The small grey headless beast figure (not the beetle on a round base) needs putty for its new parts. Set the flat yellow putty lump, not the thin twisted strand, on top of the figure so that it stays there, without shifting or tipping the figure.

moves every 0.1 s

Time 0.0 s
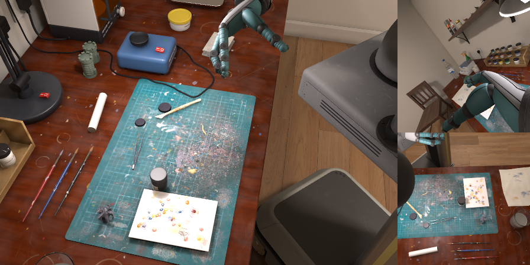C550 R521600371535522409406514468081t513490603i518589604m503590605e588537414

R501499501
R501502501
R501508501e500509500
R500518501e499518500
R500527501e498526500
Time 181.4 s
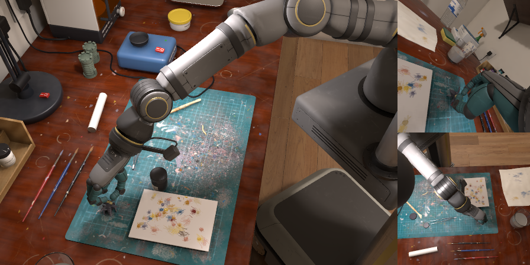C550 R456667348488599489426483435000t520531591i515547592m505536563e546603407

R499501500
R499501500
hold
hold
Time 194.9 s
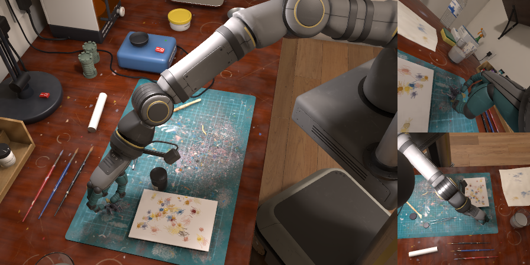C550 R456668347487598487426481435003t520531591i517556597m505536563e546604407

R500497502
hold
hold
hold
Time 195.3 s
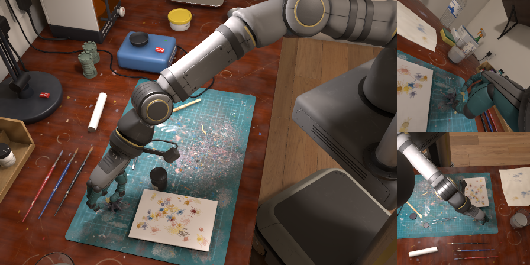C550 R455668347487598487426481435003t520531591i517556597m505536563e546604407

R500499501
hold
hold
hold
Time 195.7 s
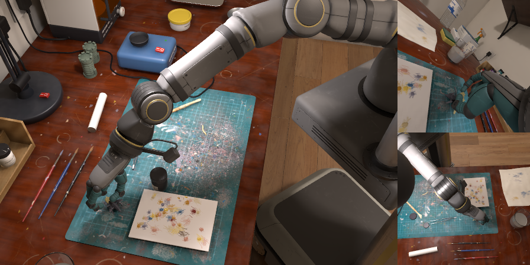C550 R455668347487598487426481435003t520531591i517556597m505536563e546604407

hold
hold
hold
hold
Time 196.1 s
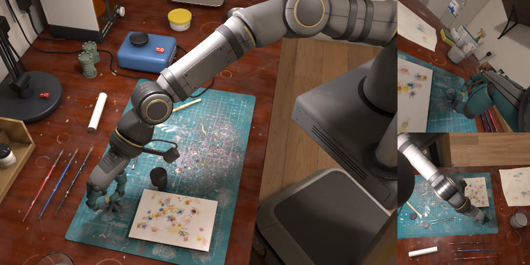C550 R455668347487598487426481435003t520531591i517556597m505536563e546604407

hold
hold
hold
hold
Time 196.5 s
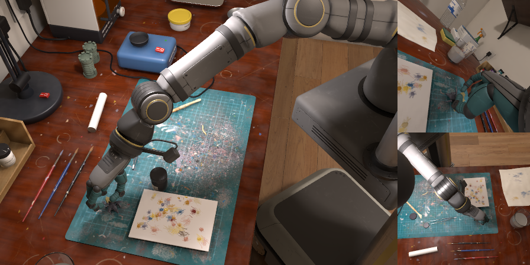C550 R455668347487598487426481435003t520531591i517556597m505536563e546604407

hold
hold
hold
hold
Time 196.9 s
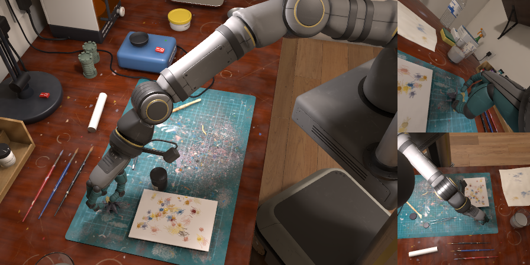C550 R455668347487598487426481435003t520531591i517556597m505536563e546604407

hold
R500498500
R500497499
R500496498
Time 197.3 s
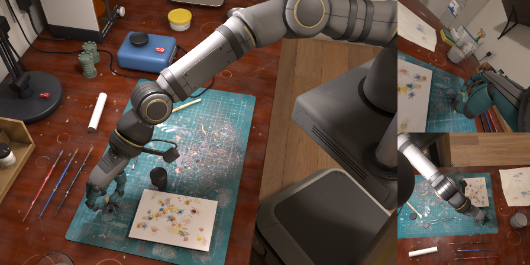C550 R455668347486598487426481435003t520531591i517556597m505536563e546604407

R500496498
R500496498
R500496498
hold
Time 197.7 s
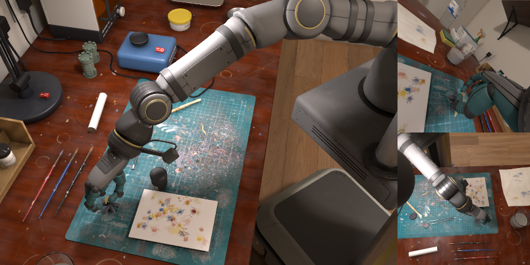C550 R455667346487598487426481435003t520531591i517556597m505536563e546604406

R500498500
hold
hold
hold
